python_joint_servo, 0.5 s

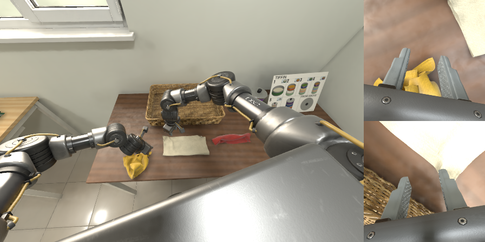R joints 74 9 -108 75 -65 -15 -63, 543 -106 92, 10 -3 -99, -62 78 -9, 40. L joints 65 20 -102 99 -51 -43 100, 493 65 95, 36 -21 -91, -78 -60 -17, 40. Torso joints 900. Base. Camera 120 -24 786, 56 -19 -81, -32 -95 0
right.servo_j([1.299, 0.161, -1.891, 1.301, -1.139, -0.271, -1.104])
right.gripper.move(0.040)
left.servo_j([1.130, 0.351, -1.777, 1.731, -0.883, -0.751, 1.749])
left.gripper.move(0.040)
torso.move(0.900)
base.move(0.000, 0.000, 0.000)

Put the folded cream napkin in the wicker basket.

right.servo_j([1.259, 0.092, -1.830, 1.190, -1.206, -0.264, -0.858])
left.servo_j([1.048, 0.331, -1.742, 1.763, -0.847, -0.894, 1.907])
